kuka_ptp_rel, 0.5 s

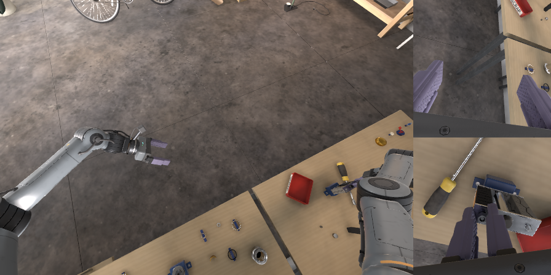R joints 43 32 80 30 64 -49 173, 311 -730 148, 1 0 -100, -77 64 -1, 16. L joints 42 50 -63 83 -57 24 -133, 462 171 261, -3 -80 -59, -89 -24 38, 94. Torso joints 712. Base. Camera 219 -3 972, 40 -2 -92, -4 -100 0

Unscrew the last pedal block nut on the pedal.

R: PTP_REL {A1 2.44, A2 1.90, A3 5.29, A4 -2.82, A5 1.25, A6 6.23, A7 -0.19}
R: GRIP(0.1)
